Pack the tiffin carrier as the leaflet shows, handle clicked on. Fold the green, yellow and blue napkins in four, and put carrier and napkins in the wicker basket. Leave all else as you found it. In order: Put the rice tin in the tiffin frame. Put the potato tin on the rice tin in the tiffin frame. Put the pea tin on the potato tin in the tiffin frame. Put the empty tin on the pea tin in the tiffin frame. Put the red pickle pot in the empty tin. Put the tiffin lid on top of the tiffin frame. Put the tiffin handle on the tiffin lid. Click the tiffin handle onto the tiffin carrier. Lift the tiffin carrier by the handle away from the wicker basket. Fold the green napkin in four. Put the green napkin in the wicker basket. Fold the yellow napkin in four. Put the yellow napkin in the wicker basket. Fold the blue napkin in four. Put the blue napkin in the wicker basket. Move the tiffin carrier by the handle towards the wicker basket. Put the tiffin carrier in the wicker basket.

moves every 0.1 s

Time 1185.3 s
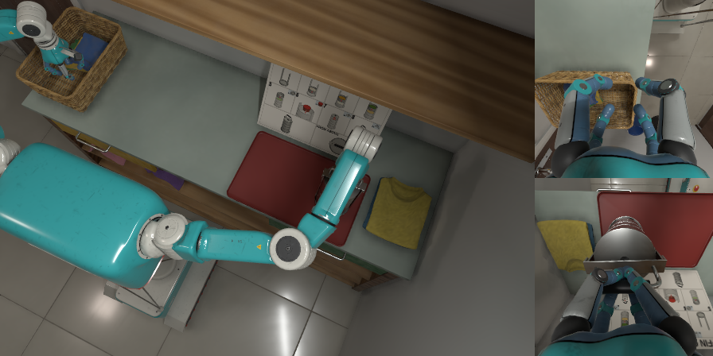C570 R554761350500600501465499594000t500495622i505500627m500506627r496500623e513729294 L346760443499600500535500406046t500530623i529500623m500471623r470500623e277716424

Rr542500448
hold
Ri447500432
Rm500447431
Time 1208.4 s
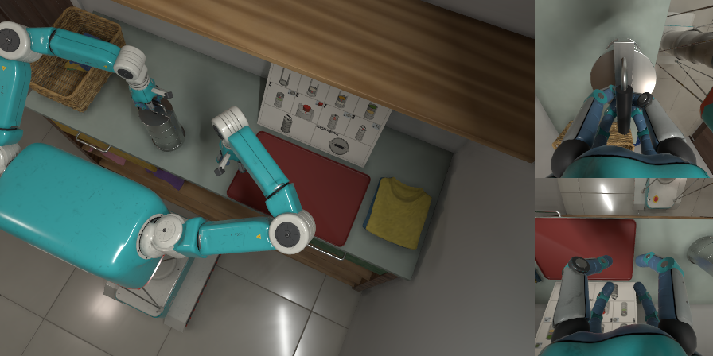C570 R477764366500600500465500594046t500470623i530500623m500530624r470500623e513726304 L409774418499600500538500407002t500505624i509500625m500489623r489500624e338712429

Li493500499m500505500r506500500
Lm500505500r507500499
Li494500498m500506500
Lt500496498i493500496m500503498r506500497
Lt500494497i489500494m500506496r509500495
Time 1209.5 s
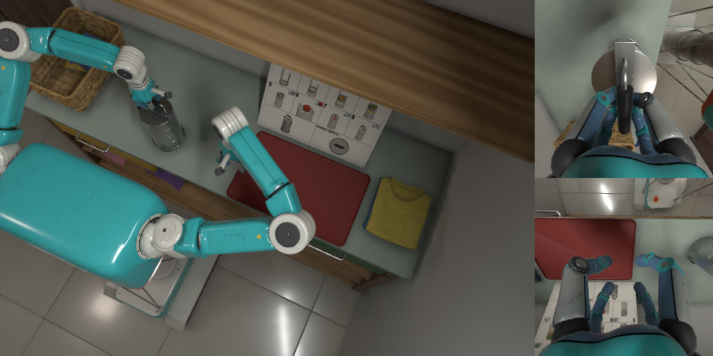C570 R477764366500600500465500594046t500470623i530500623m500530624r470500623e513726304 L409774418500600501538501407000t500505624i508500625m500493623r492500624e338712429

L500499499502500499500
L500498499503500499500t500495497
L500498500503500499500
L500498500503500498500
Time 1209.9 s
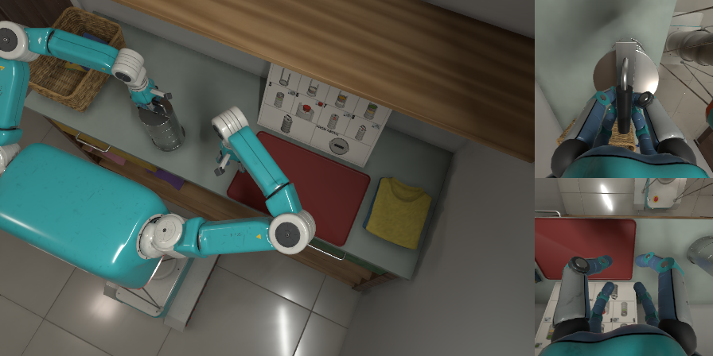C570 R477764366500600500465500594046t500470623i530500623m500530624r470500623e513726304 L409774418502600505538504408000t500505624i508500625m500493623r492500624e337711428

L500499499503501498500t500496497i492500495r507500496
L499499499503501499500
L499499499503500499500
L500498500503500498500i492500496
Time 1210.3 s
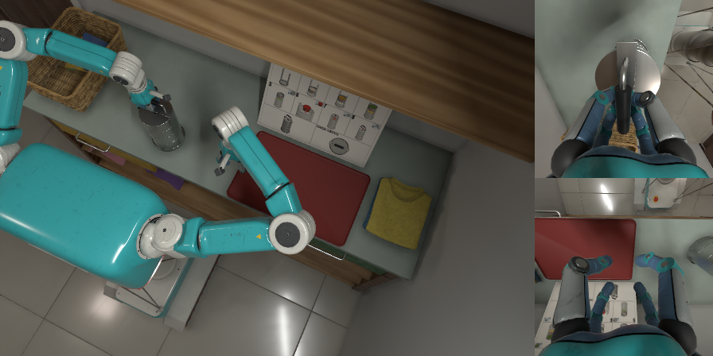C570 R477764366500600500465500594046t500470623i530500623m500530624r470500623e513726304 L409774418504599510537507408000t500505623i508500624m500493623r492500624e337710428

L500498500504500498500
L500499500504500499500
L500499499503500499500
L500499499503500498500i492500496r507500496
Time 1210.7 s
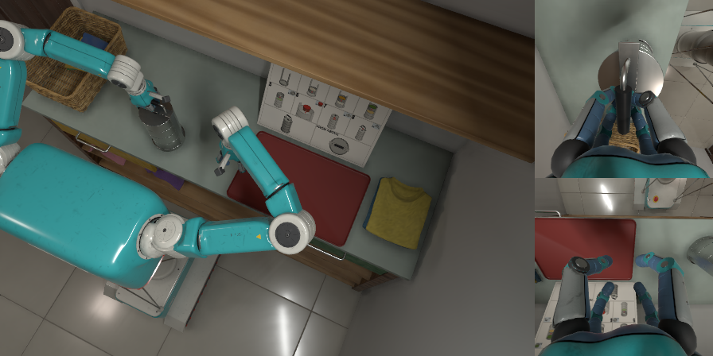C570 R477764366500600500465500594046t500470623i530500623m500530624r470500623e513726304 L409774418507599515538511408000t500505623i508500625m500493623r492500624e336709427

L499498500503500498500t500496497i493500496
L499498500503500499500r506500496
L500498500503500499500
L500496499r506500497
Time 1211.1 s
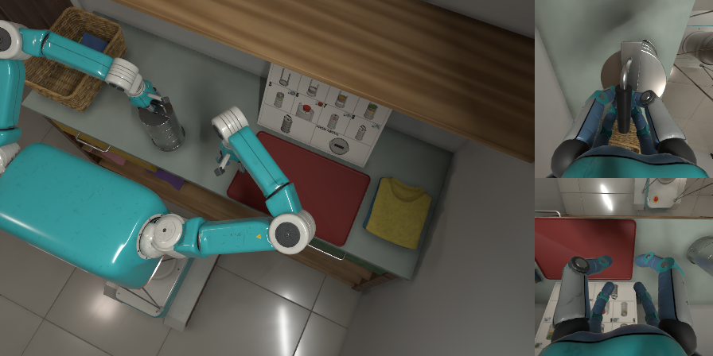C570 R477764366500600500465500594046t500470623i530500623m500530624r470500623e513726304 L409773419509598519538514408000t500505623i508500624m500493623r492500624e336708427

L499493499
L499491499
L500490499i492500497
L501489500
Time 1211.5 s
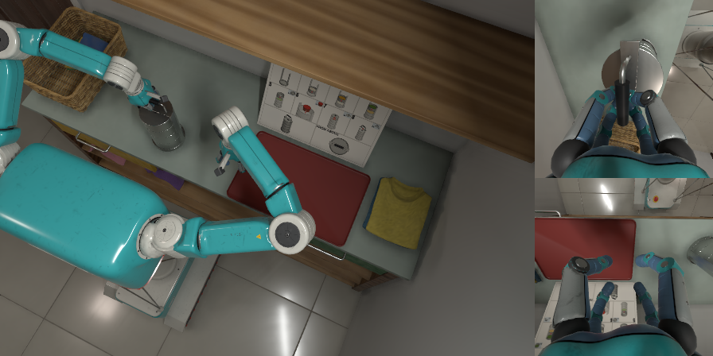C570 R477764366500600500465500594046t500470623i530500623m500530624r470500623e513726304 L409771418509598519538514408000t500506623i508500625m500493623r492500624e335707426

L500489500t500490495i485500493m500512493r513500493
L500488500t500476483i465500473m500529476r532500474
L500486499t500465468i454500449m500540454r542500452
L500487498t500464464i454500443m500541449r543500446
